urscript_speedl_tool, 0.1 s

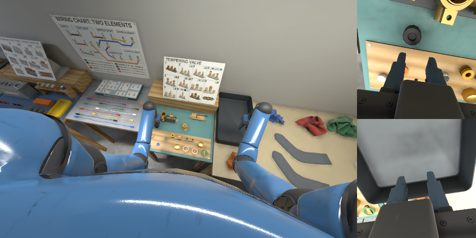R 448 741 357, 0 100 0, 98 0 -19, 36. L -172 804 415, 0 100 0, 98 0 -18, 36. Base. Head 11 60. Camera 882, 0 87 50, 100 0 0

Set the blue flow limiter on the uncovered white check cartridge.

speedl(in_tool([0.000, 0.000, 0.000, 0.00, 0.00, 0.00]), a=5) # right
rq_move(158) # right
speedl(in_tool([-0.197, 0.069, 0.062, 0.00, 0.00, 0.00]), a=5) # left
rq_move(149) # left
set_base([0.000, 0.000, 0.00])
set_head([0.00, 0.00])
